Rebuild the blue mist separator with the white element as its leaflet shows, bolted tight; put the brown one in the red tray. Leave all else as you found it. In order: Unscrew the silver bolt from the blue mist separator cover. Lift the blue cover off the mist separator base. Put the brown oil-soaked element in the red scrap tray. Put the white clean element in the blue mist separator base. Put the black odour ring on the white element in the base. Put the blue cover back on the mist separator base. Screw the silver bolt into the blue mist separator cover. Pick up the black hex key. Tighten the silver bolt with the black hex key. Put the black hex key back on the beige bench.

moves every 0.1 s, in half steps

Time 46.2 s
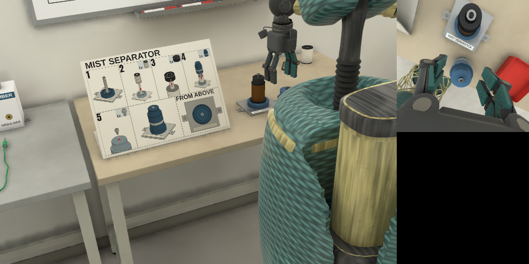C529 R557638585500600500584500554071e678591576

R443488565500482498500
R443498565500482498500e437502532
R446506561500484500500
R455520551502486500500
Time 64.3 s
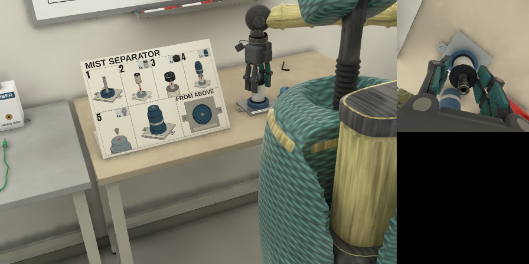C529 R541654602500600500575500567066e661596585

hold
R500498500
R500490500
R500478500
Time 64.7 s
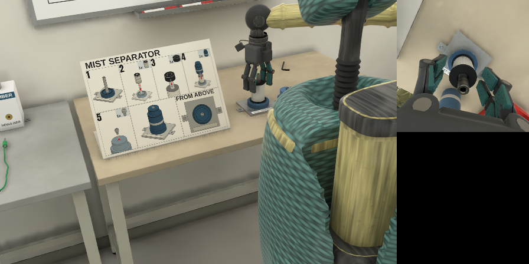C529 R541653602500600500575500567072e661595585

R502454499
R506432499500502500488
R525428500500506500500
R545442500500512500500
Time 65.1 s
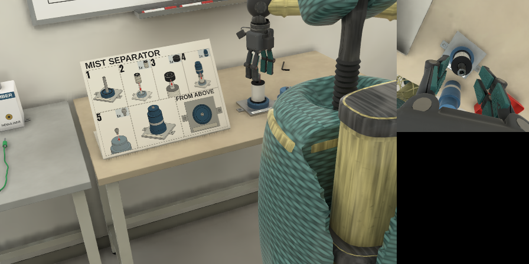C529 R544641602499600500576500565060e663590583

R572466501500520500500
R590488503500526500500
R602498502498528500500
R604502502498528500500
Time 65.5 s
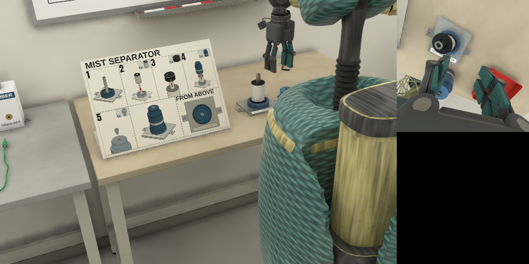C529 R562637603499600500586501551060e680592575

R604504502500528498500e586534457
R604506502500528498500
R604508504499528498500
R604506502498528500500
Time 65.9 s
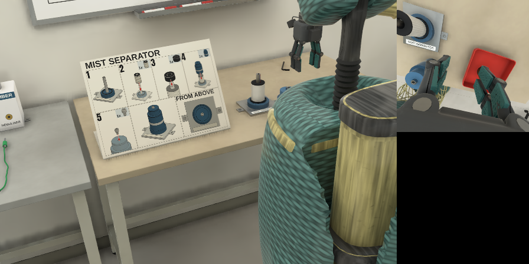C529 R584638603499600500595501532060e698599565

R598504503500528500500
R590506503500524498500
R567504502499518498500
R543502500499512498500
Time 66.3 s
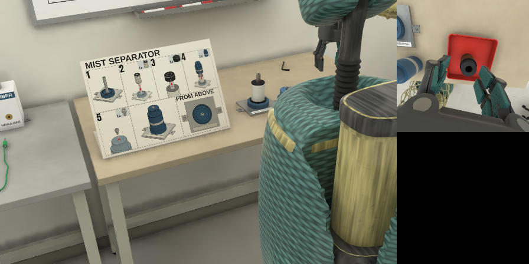C529 R603639604499600500599501515060e711606554

R521500499500506498500
R504500499500502498500
hold
hold
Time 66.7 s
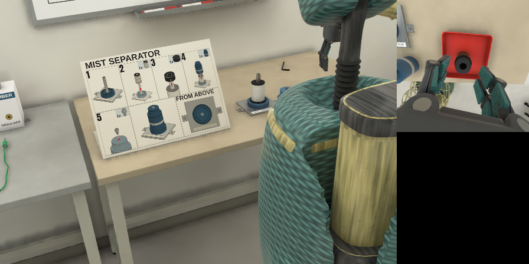C529 R606639604500600500599500512060e713607553

R500516500
R500536498
R500550498
R500552500
